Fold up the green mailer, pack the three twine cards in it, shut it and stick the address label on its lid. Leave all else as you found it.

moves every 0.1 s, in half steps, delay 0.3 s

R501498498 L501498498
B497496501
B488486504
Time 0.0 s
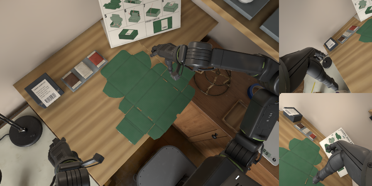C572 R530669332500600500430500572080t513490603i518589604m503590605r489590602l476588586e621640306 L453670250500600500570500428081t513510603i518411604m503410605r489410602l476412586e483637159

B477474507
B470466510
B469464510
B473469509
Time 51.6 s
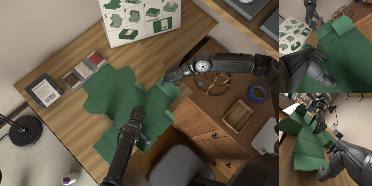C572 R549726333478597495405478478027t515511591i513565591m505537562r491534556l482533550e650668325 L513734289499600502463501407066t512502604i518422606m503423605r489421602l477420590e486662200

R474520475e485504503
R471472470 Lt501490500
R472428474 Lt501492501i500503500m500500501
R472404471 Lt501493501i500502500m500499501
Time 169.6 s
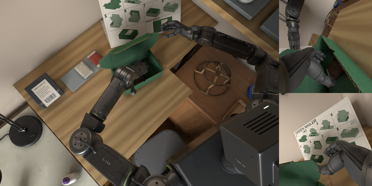C572 R540699388408535481484512598040t512513605i517566605m503566605r489566602l477568592e650679337 L511723344484595527415500448069t512501604i518419605m503420605r489420602l477419590e462684257

L376484417498498499500
L368496415498494499500
L367500416499490502500e465476388
L366504425499486502500
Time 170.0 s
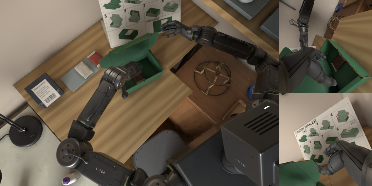C572 R540699388408535481484512598040t512513605i517566605m503566605r489566602l477568592e650679337 L496710333484595527415501448069t512501604i517420605m503420605r489420602l477419590e453676243

L363506452499484502500
L361512485498482499500
L366516530498482499500
L373520563500484500500
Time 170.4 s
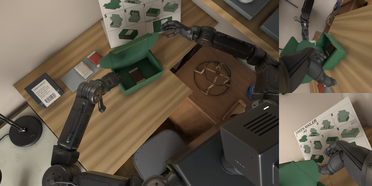C572 R540699388408535481484512598040t512513605i517566605m503566605r489566602l477568592e650679337 L476710321482595526418500443069t512501604i517420605m503420605r489420602l477419590e448673228

L386526590499484502500
L403532606501484503500
L431540622501484503500
L458540622501486503500
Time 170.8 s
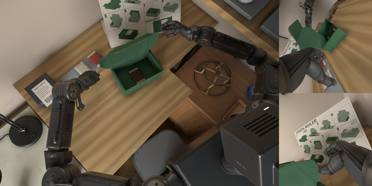C572 R540699388409536481484512598040t512513605i517566605m503566605r489566602l477568592e649679337 L450714329481595523425501434069t512501604i517420605m503420605r489420602l477419590e449674232

L483528586
hold
L502500510
L501498498
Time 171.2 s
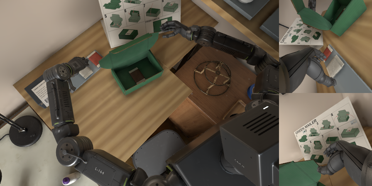C572 R540699388409536481484512598040t512513605i517566605m503566605r489566602l477568592e650679337 L440720347480596521430501429069t512501604i517420605m503420605r489420602l477419590e455675251

hold
hold
hold
hold
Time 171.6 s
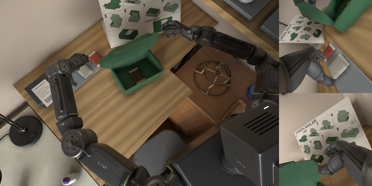C572 R540699388408535481484512598040t512513605i517566605m503566605r489566602l477568592e650679337 L440721350478595521431500428069t512501604i517420605m503420605r489420602l477419590e459675257

L504498497
hold
L504498497
hold
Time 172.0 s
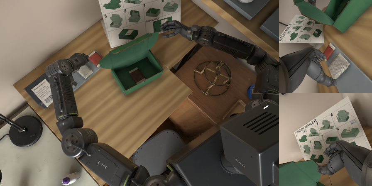C572 R540699388408535481484512598040t512513605i517566605m503566605r489566602l477568592e650679337 L440721350478595521431500428069t512501604i517420605m503420605r489420602l477419590e459675257

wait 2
L502502496
L502528496500498500500e506506505
L502556496500496500500e513516509
L502562496
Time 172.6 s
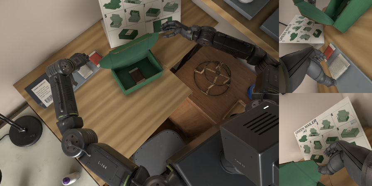C572 R540699388408535481484512598040t512513605i517566605m503566605r489566602l477568592e650679337 L440721351478595521431500428069t512501604i517420605m503420605r489420602l477419590e459675257

L501548498
L502526496
L502510496
hold
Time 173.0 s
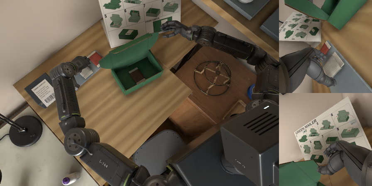C572 R540699388409535481484512598040t512513605i517566605m503566605r489566602l477568592e650679337 L441730351478595521432500427069t512501604i517420605m503420605r489420602l477419590e461678258

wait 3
Lt500494500i500506500m500505500r500504500l500503501
hold
Lt500494500i500506500m500505500r500504500
Lt500495500i500506500m500505500r500504500l500505501
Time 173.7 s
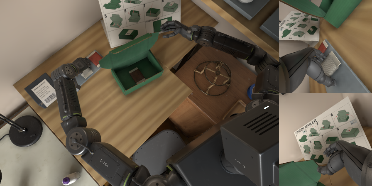C572 R540699388408535481484512598040t512513605i517566605m503566605r489566602l477568592e650679337 L441732351478595521432500427068t512501604i517421605m503420605r489420602l477419590e461679258

Lt500495500i500506500m500505500r500504500l500509501
Lt500495500i500506500m500505500r500504500
Lt501500500i501500500m500502500r500505500l500506500
Lt501494500i500502500r500507500l500502500
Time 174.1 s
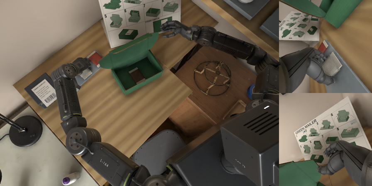C572 R540699388408535481484512598040t512513605i517566605m503566605r489566602l477568592e650679337 L441732351478595521432500427056t512495604i517428605m503426605r489424602l477423591e461679258

Lt501488500i500505500
Lt500484499i500508500m500503499
hold
Li500509500m500505499r501502499l500501500
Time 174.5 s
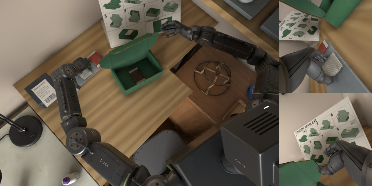C572 R540699388408535481484512598040t512513605i517566605m503566605r489566602l477568592e650679337 L441732351478595521432500427053t513494604i518429605m503428606r489432602l477432591e461679258

hold
hold
L502474496r500501500
L501428494
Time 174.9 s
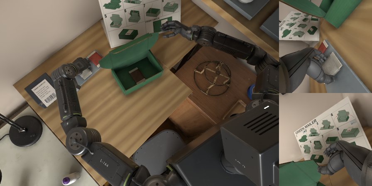C572 R540699388408535481484512598040t512513605i517566605m503566605r489566602l477568592e650679337 L441732350478595521432500427052t513493604i518429605m503428605r490434602l477433592e461679258

L507402470502504501500
L515412427502508501500
L534438394500512500500e444486381
L555458380498514499500e453488373
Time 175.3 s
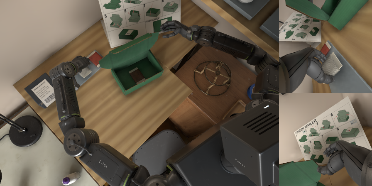C572 R540699388408535481484512598040t512513605i517566605m503566605r489566602l477568592e650679337 L441725350478595521432500427051t512493604i518429606m503428605r490435602l477433592e460677257

L579470385498514499500
L599476398499516497500
L614480417499516497500
L625484440497518496500
